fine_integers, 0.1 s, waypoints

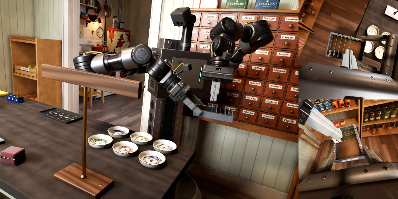R 551 -162 169, 47 67 -58, 82 -58 0, 86. L 562 -115 207, 38 -26 -89, -57 -82 -1, 0. Camera 1209 -581 378, -92 31 -25, 30 95 10
55133,-16190,16857,-21900,-11368,-11382,8578,56218,-11463,20747,27907,-8843,6804,7

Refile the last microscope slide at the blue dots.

55109,-16197,16850,-21843,-11365,-11428,7614,56232,-11477,20529,27909,-8842,6807,314
